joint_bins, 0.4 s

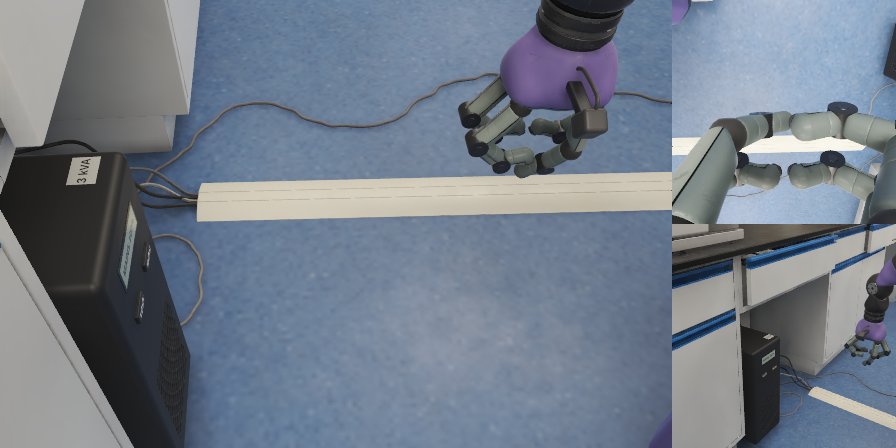R joints -59 20 13 119 -6 39 -15, 201 394 521, 0 5 -100, 0 100 5, 0, tips 1 0 146, 18 12 109, -18 11 108, -18 -11 108. Torso joints 107. Camera -248 600 988, 64 -4 -77, -7 -100 0

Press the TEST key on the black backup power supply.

129 154 134 131 132 57 126 0 128 128 128 128 127 127 128 128 128 128 128 128 128
